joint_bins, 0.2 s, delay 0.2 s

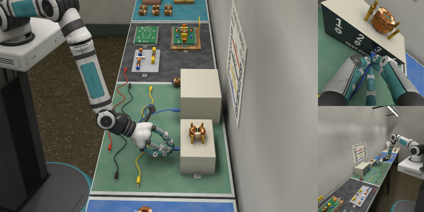R joints 22 64 95 -51 -46 126, 743 -124 50, 83 27 -50, 15 -95 -27, 5, tips 0 -10 146, 8 -2 146, 6 8 147, -7 9 147, -11 -3 148. Torso joints 777. Base. Camera 1149 -1271 1037, -30 78 -55, 94 35 -1

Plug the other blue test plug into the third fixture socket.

126 129 123 128 131 131 58 128 127 128 128 128 128 128 128 128 128 128 128 128 128 128 128 128 128 128
